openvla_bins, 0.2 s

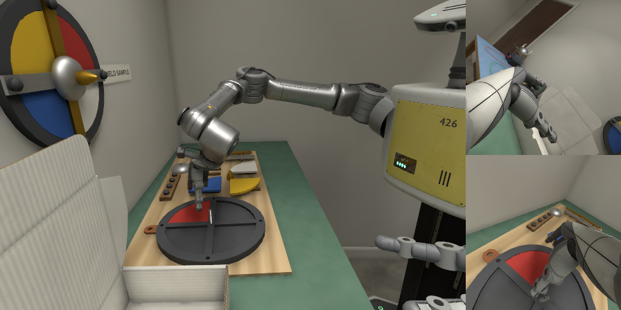R -115 119 756, -19 94 28, -28 -33 90, 74, tips 9 -10 133, 17 113 134, 7 47 80, -11 43 71. L 165 115 258, -94 -10 31, 33 -25 91, 104, tips 9 10 133, 25 -112 135, 6 -113 135, -11 -113 131. Base. Camera 452, -4 -94 -34

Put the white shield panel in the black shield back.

133 108 132 123 114 137 182 128 128 128 128 128 128 128 128 128 128 128 128 128 128 128 128 128 128 255 128 128 128 128 128 128 128 128 128 128 128 128 128 128 128
